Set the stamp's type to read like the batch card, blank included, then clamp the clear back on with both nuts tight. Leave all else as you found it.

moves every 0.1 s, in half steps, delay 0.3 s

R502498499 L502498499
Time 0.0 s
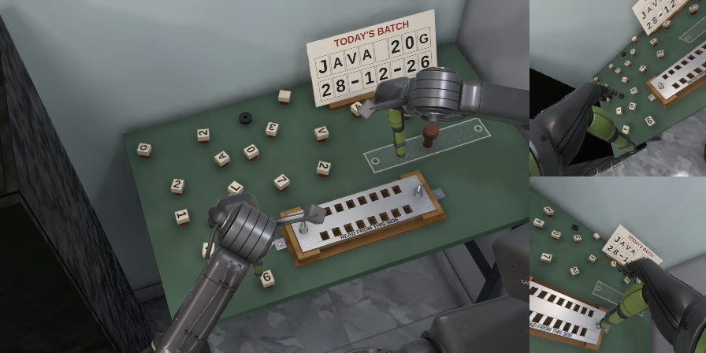C554 R545732446500600500474500597096t515488623i521606624m504606625r487607622l472604602e624711425 L483737391500600499526499404096t515512623i521394624m504394625r487393622l472396602e451725312

hold
Li501500500r500511501l500502501
L504496499i502500500m501500500r500542494l502524507
Li502500500m502500500r502563467l506554496
Lr503550448l507561468
Ll505538455
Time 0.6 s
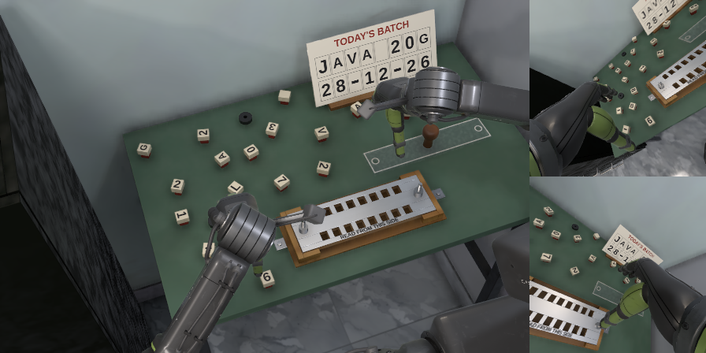C554 R545732446500600500474500597096t515488623i521606624m504606625r487607622l472604602e624711425 L483737391500600499526499404096t515512623i522395624m504394625r487401622l472398603e451725312

Ll501511465
Ll500500486
Lr500500495l501500495
Ll501499497
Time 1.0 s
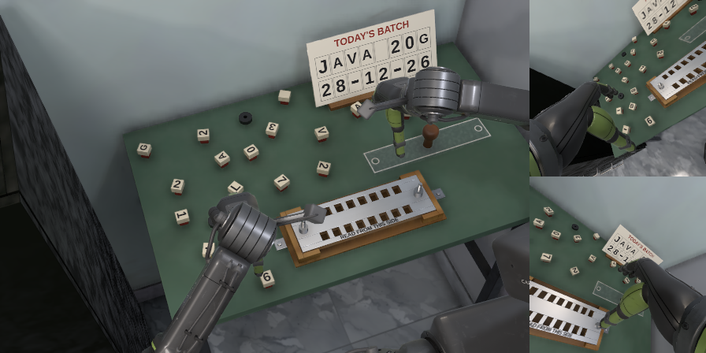C554 R545732446500600500474500597096t515488623i521606624m504606625r487607622l472604602e624711425 L483737391500600499526499404096t515512623i523394624m506394625r490460572l479463570e451725313

Ri501500500r500489501l500498501 Lr500500498l501500498
Ri502500500m501500500r500458494l502476507 Lr500500499l500499499
Ri502500500m502500500r502437467l506446496
Rm502500500r503450448l507439468
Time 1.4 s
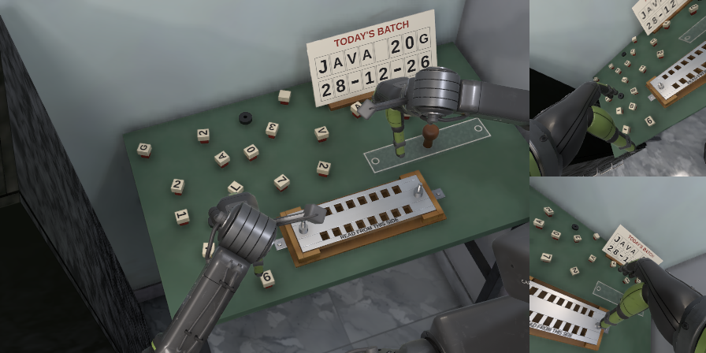C554 R545732446500600500474500597096t515488623i521606624m504606625r487606622l472604602e624711425 L483737391500600499526499404096t515512623i523394624m506394625r490460567l479462561e451725313

Rl505462455
Rl501489465
Rl500500486
Rr500501495l501500495
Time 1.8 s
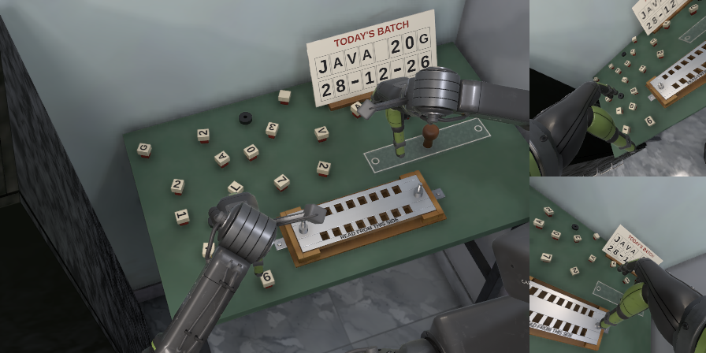C554 R545732446500600500474500597096t515488623i523606624m506606625r490540580l478541586e624711425 L483737391500600499526499404096t515512623i523394624m506394625r490460566l479461560e451725313

R503494498l501501497 L502494499
R503482498l500501497e500484500 L502482499e500484497
R503466498l500501499e500468500 L503466498e500466497
R503454500e500456500 L504452499e500456500
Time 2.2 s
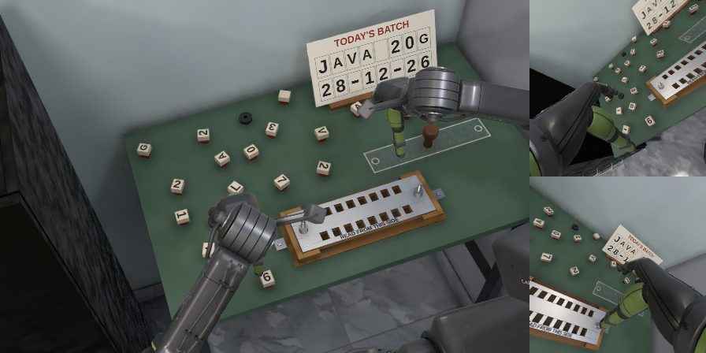C554 R545732446500600500474500597096t515488623i523606624m506606625r490540568l479538562e624711425 L483737391500600499526499404096t515512623i523394624m506394625r490460566l479461560e451725313

R503448500e497452500 L504446499e499456506
R502448499e497452500 L503448500e499458506
R502456496e497458500 L502456499e500460500
R503456498e497460500 L502456499e500460500
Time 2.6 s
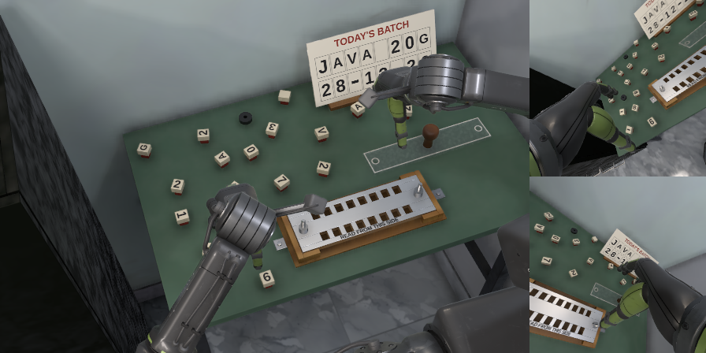C554 R545724446500600500474500597096t515488623i523606624m506606625r490540566l479539560e624705425 L483729390500600499526499404096t515512623i523394624m506394625r490460566l479461560e451719313

R503458498e500462500 L502458499e500460500
R503462498e500464500 L503462498e500464500
R503466498e497468500 L503464498e500468500
R502468499e497470500 L503466498e502468499
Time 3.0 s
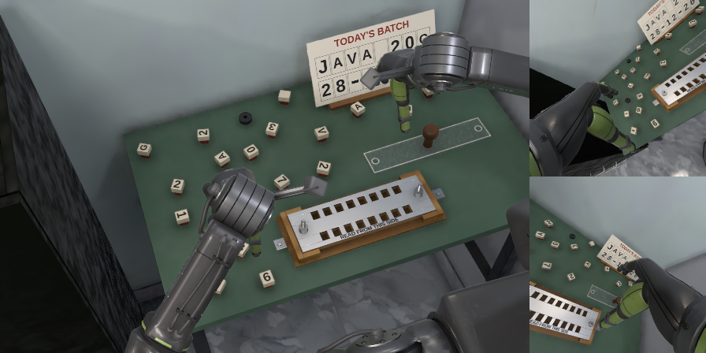C554 R545713446500600500474500597096t515488623i523606624m506606625r490540566l479539560e624695425 L483720391500600499526499404096t515512623i523394624m506394625r490460566l479461560e451709314

R502466499e500466500 L503466500e501462494
R503472498e500470500 L503472500e500462490
Re497486500 L503486498
hold
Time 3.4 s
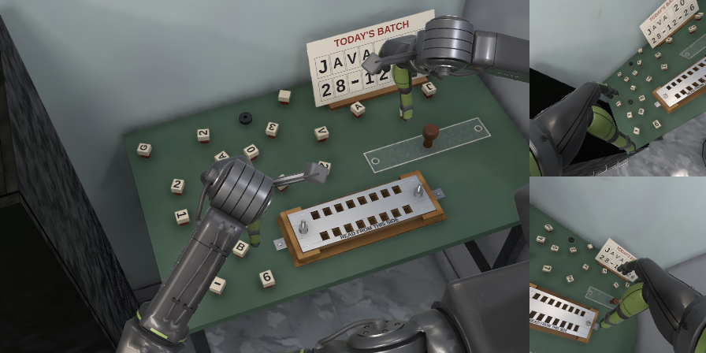C554 R545706446500600500474500597096t515488623i523606624m506606625r490540566l479539560e624688425 L483712391500600499526499404096t515512623i523394624m506394625r490460566l479461560e451702314

hold
R502494499
hold
hold
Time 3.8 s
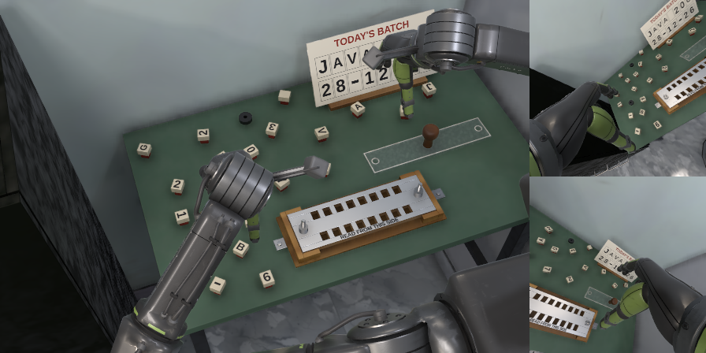C554 R545704446500600500474501597096t515488623i523606624m506606625r490540566l479539560e624684425 L483710391500600499526499404096t515512623i523394624m506394625r490460566l479461560e451697312

B506506504
B517516512
B527525519
B530529522
